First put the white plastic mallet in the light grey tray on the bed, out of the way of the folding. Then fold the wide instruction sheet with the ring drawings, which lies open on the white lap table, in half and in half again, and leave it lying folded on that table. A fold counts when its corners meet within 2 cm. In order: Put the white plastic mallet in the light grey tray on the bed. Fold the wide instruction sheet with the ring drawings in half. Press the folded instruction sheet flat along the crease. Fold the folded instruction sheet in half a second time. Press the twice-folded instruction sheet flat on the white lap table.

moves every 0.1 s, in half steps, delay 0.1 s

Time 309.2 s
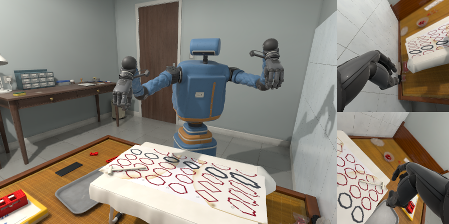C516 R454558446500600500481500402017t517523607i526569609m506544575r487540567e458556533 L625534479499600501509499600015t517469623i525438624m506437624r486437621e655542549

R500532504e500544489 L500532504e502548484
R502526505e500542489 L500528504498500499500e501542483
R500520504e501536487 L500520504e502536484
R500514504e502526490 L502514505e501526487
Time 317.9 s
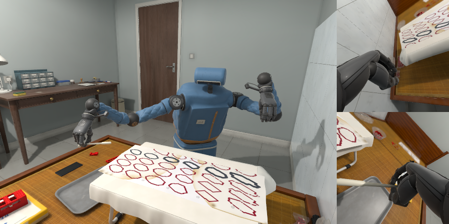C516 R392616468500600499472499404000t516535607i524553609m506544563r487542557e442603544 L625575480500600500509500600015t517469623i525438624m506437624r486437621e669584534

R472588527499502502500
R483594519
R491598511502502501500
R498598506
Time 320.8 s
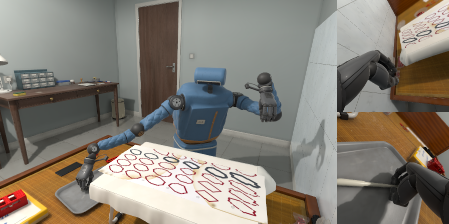C516 R385682473500600500471500404000t516535607i524553609m506544563r487542557e450617542 L625575480500600500509500600015t517469623i525438624m506437624r486437621e669584534

R503494503
R503494503
hold
hold
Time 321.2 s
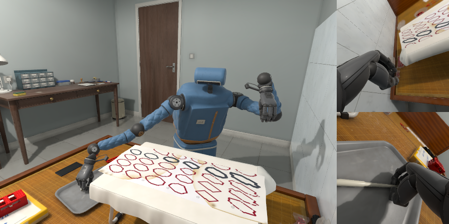C516 R385682473500600500471500404000t516535607i524553609m506544563r487542557e450617541 L625575480500600500509500600015t517469623i525438624m506437624r486437621e669584534

hold
hold
R504494502t502506498i500494497m500501500
R504492502t501502499i500498499
Rt500499500i500501500m500499500
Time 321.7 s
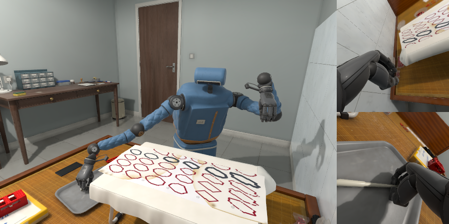C516 R386682473500600500471500404000t516535608i524553609m506545563r487542557e450617542 L625575480500600500509500600015t517469623i525438624m506437624r486437621e669584534

Rt500499500m500499500
R501490503t500498500i500502500
R501480503t500498500i500502500
R501462503t500495500i500506499m500500501r500500501
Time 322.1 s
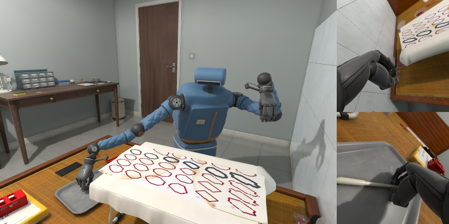C516 R385681473500600500471500404000t516533608i525555609m506544563r487542557e450617542 L625575480500600500509500600015t517469623i525438624m506437624r486437621e669584534

R503448503t501491500i501512500m500500506r500499505
R503440503t501493500m500501507r500498506
R501442503t501497500m500501507r500498507
R501462503m500500506r500499505
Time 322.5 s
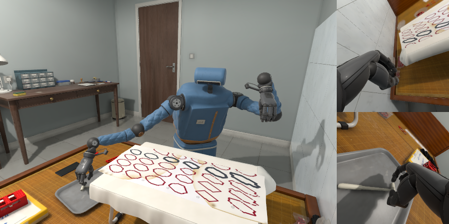C516 R386671474499600500471500404013t517525608i526566609m506544569r487541562e449619545 L625575480500600500509500600015t517469623i525438624m506437624r486437621e669584534

hold
Rr500500502
R502496501m500500501
Rm500500501
hold
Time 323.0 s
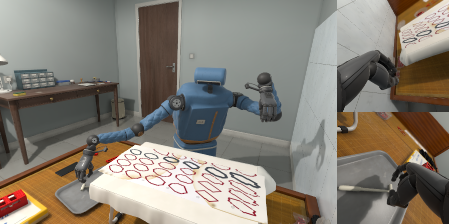C516 R386668474500600500471500404013t517526608i526567609m506544575r487540567e449619546 L625575480500600500509500600015t517469623i525438624m506437624r486437621e669584534

Rt500499501i500501502
Rt500493508i500509510
Rt500482515i502523516
Rt500469513i502530512
Rt501472507i502525504
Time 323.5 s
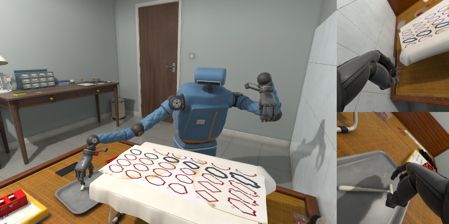C516 R386668474500600500471500404042t516508622i528590625m506544575r487540567e449619546 L625575480500600500509500600015t517469623i525438624m506437624r486437621e669584534

Rt500480500
Ri501507499
Rt500495499
hold
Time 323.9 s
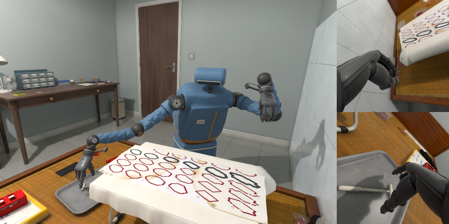C516 R386668474500600500471500404069t517489622i529605624m506544575r487540567e449619546 L625575480500600500509500600015t517469623i525438624m506437624r486437621e669584534

Rt500502501i500499501
R502486501490496509500t500512502i499494501
R503470499477490523500t500513502i499489501
R508454501469488528500t500511500i499487500
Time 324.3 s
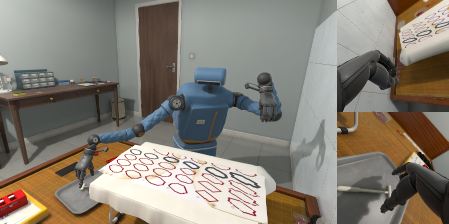C516 R385666473494600495473493404061t517494624i528600625m506544575r487540567e449621548 L625575480500600500509500600015t517469623i525438624m506437624r486437621e669584534

R515440506464486530500t500510500i499489500
R518428509458488528500t500510500i499489500
R517418511452490521500t500513500i499488500
R517410511446490515500t500511500i499489500
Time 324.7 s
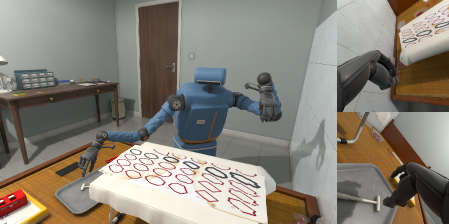C516 R388652473475590465487461409040t517507624i527585625m506544575r487540567e456633559 L625575480500600500509500600015t517469623i525438624m506437624r486437621e669584534

R520404508444490509500t500510500i499489500e536532502
R529408503449488503500t500508500i500495500e531522487
R536418496456484497500t500507500i500494500
R550428488464474492500t500499499i500495499
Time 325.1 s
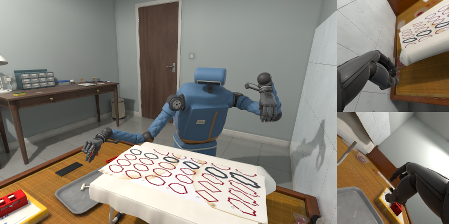C516 R394630473476565428498426433021t517520624i526573625m506544575r487540567e465641560 L625574480500600500509500600015t517469623i525438624m506437624r486437621e669584534

R568442476470462490500t500503499i499490498m500500498r500501498
R584458470473456487500t500499500i500499500m500501500r500501500
R595474468475452483500t500506500i500497500m500500499r500500499
R580486474481460483500t500501500i500504501m500500501r500500501
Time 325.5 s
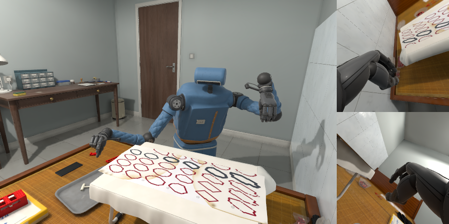C516 R410620466502551414508414449018t517521623i525567624m506544574r487541566e465640556 L625575480500600500509500600015t517469623i525438624m506437624r486437621e669584534

R548492483490478492500t500501500
R536494487495490496500r500500501
R538494486493492495500
R542494483493490495500
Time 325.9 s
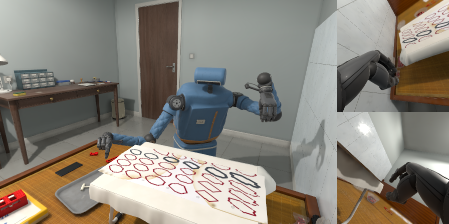C516 R422619462519543412509410458017t517523623i526570625m506544575r487541567e468641552 L625575480500600500509500600015t517469623i525438624m506437624r486437621e669584534

R542494483494490493500
R542494483494490493500
R541494484493490495500
R543492485493490495500
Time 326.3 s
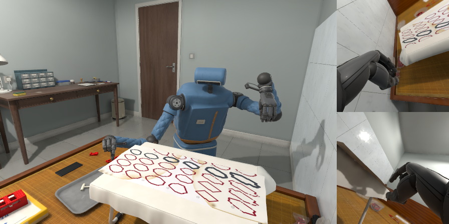C516 R432618457528538412508408463017t517523623i526570625m506544575r487541567e472643549 L625575480500600500509500600015t517469623i525438624m506437624r486437621e669584534

R544492483493490495500
R538494486493492495500
R531494487495494496500
R518494492
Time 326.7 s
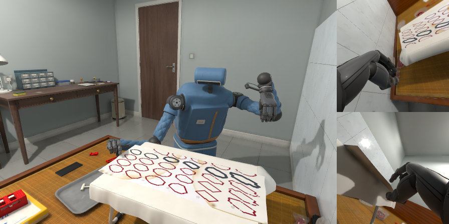C516 R441618453536532412507406468017t517523623i526570625m506544575r487541567e478644545 L625575480500600500509500600015t517469623i525438624m506437624r486437621e669584534

R509496499498498499500
hold
hold
R499494502
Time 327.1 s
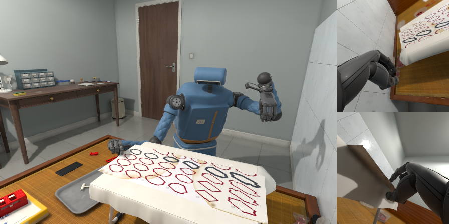C516 R442618453536532412507405469017t517523623i526570625m506544575r487541567e478644545 L625575480500600500509500600015t517469623i525438624m506437624r486437621e669584534

R499486502502504501500t500505500i500495500
R498476504503508499500
R500466506503512499500i500495500
R500458506503514499500t500504500i500495500
